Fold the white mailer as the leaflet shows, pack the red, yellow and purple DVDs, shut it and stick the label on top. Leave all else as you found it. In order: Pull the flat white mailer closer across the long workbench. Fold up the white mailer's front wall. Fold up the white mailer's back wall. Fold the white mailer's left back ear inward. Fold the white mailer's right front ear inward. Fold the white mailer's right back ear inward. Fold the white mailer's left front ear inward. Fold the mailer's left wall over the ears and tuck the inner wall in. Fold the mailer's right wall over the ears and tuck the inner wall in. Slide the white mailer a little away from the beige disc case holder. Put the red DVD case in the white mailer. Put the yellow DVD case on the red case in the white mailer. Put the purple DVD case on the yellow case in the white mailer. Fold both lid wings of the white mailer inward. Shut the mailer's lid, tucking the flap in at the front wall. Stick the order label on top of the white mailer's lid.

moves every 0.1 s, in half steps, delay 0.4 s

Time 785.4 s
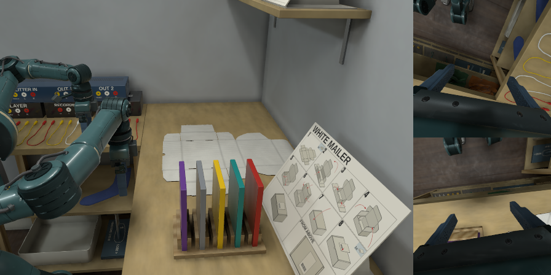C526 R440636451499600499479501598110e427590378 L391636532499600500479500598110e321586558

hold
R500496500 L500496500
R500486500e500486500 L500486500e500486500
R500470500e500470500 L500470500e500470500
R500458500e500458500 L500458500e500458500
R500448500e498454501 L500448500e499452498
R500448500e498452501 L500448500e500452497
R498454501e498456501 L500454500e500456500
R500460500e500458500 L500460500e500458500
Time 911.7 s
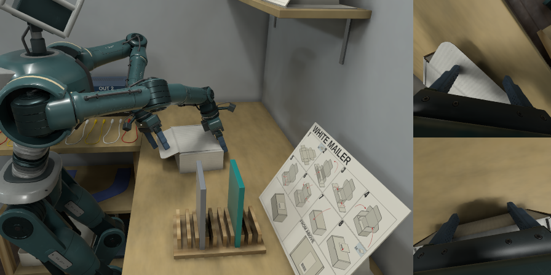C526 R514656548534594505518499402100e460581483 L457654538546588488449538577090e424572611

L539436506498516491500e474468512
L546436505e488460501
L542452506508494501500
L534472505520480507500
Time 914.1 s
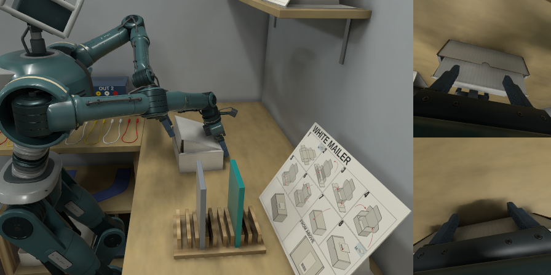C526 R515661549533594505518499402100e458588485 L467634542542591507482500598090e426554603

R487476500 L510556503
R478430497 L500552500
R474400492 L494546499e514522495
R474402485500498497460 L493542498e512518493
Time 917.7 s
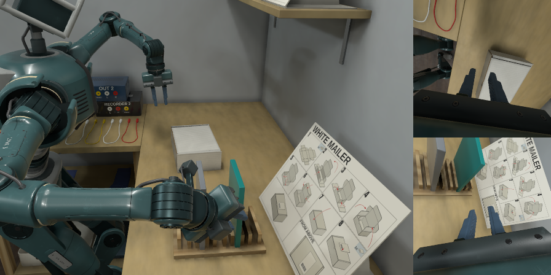C526 R514619387553562558571430509026e409586366 L454620568509600502598491520028e399553621

hold
hold
hold
hold
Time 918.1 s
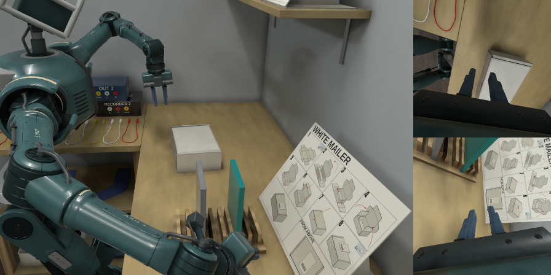C526 R519633377549559564562425523026e425580371 L454621567509600502598491520028e399553621

hold
R500502500 L500502500
hold
hold
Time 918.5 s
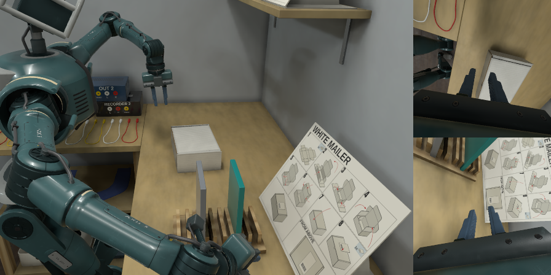C526 R519633376549559564561424523026e426580372 L454620567509600502598491520028e399553621

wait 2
B497497495
B490491482
B480482466
B471475453
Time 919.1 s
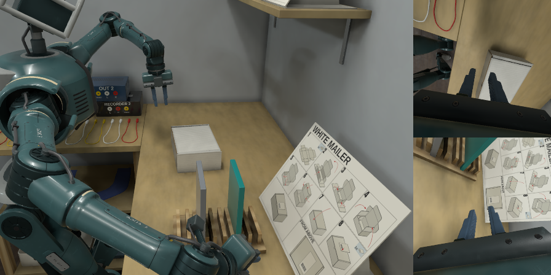C526 R519633376549560563561425523026e426580372 L454621567509600502598491520028e399553621

B466471445
B464470441
B466472444
R500498500 B471476452
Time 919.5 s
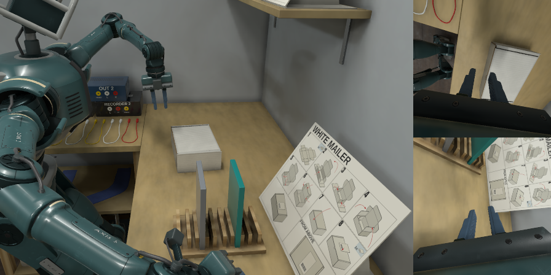C526 R507633362553560560563425519026e417580365 L454621556509600501599491513028e402553616

B479482464
B489490479
hold
hold
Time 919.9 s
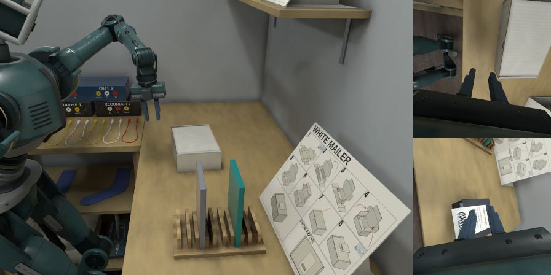C526 R475633330561559552565425510026e383580345 L451621530509600500600491499028e409553595

hold
L500500500
hold
hold
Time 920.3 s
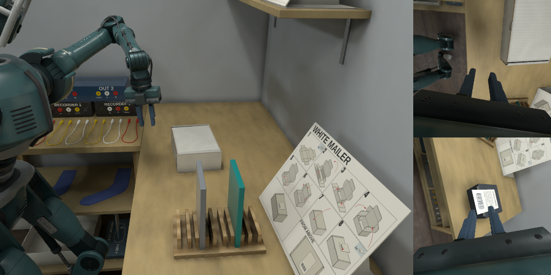C526 R458633317565559547565424505026e367580338 L449621518509600499599491492028e411553585

hold
R509522506501498492500
R516542511501498484500e511526502 Le500500500
R518544514502498486500e508538501 Le500500500
R512528509500498490500e500540503
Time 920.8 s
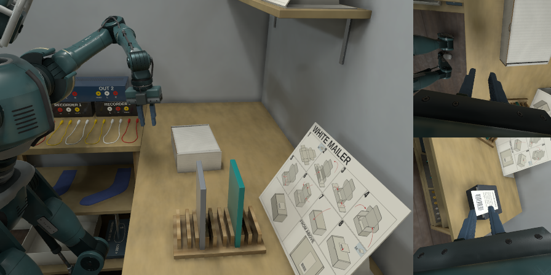C526 R459633317565560547565425505026e368580339 L449621519509600499599491492028e411553586

R509518506500498493500e498540504
R508518504500498493500e501540504
R510522503501500494500e500538507
R518524507501502494500e509534506
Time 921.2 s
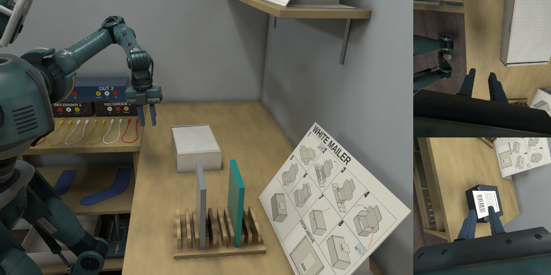C526 R461639319569554549559420505026e370584339 L449621519509600499599491492028e411553586

R524522509e519528506
R530520510
R527516510
R515508506
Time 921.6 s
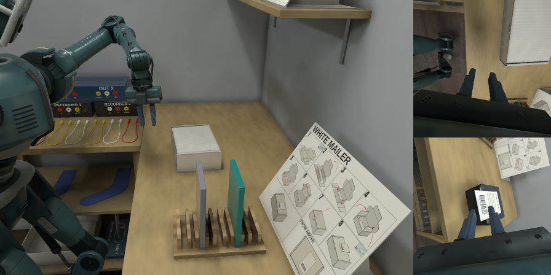C526 R463644320570551550555417506026e370592340 L449621519509600499599491492028e411553586

R504502502
hold
R500500500500500500474
hold
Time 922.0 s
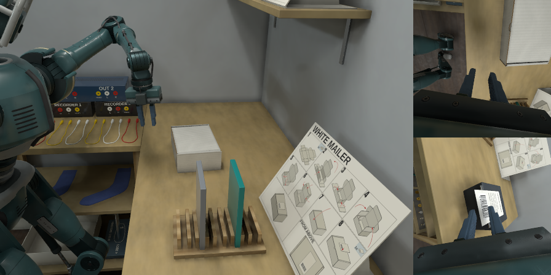C526 R468648322572549549554416505026e375597341 L449621519509600499599491492028e411553586

hold
hold
hold
hold
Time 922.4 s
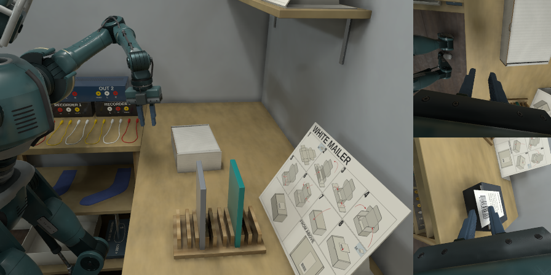C526 R469648322572550549554416505024e375597342 L449621519509600499599491492028e411553586

hold
hold
R494508499 L517502540501496502500
R492494499 L535504581500492503500
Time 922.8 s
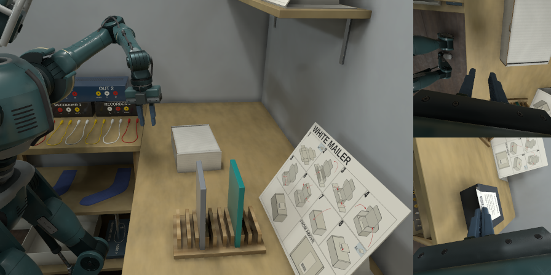C526 R469646322573548549552415505002e375597341 L449621519509600499599491492028e411553586

R486478498 L543506605500490503500
R482458499 L541506606500490503500
R484444499 L539506606500490503500
R488444507 L541506606502490503500
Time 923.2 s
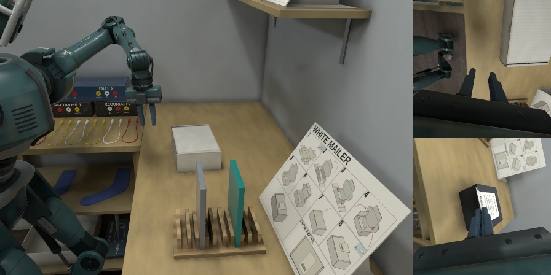C526 R469645323573547549551414505001e374597341 L449621520509600499599491492028e410554587

R491444529501498502500 L541506606502490503500
R490450557 L542506603502490503500
R492454586 L541508606500490503500
R492460603 L543506605501490502500
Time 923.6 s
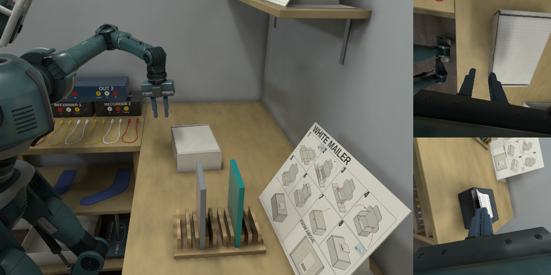C526 R466638322572549549554416506000e369592339 L458622544506600499600494500028e401563596

R494468616499498498500 L541506606501490502500
R493476622 L542506603502490503500
R494484629502498499500 L542506603502490503500
R493490632502498499500 L540506597501490502500
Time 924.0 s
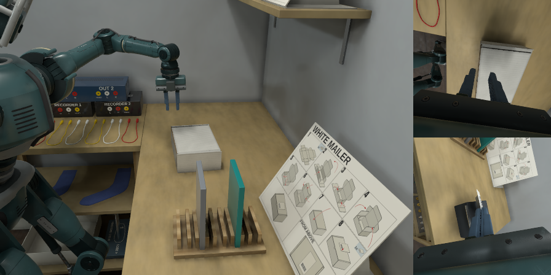C526 R465627333571550550555416506000e359585338 L467624566503600499600497507028e397567599

R494494636 L525504561
R493496635 L509502523
R493496625502498499500 L503498500
R493498615
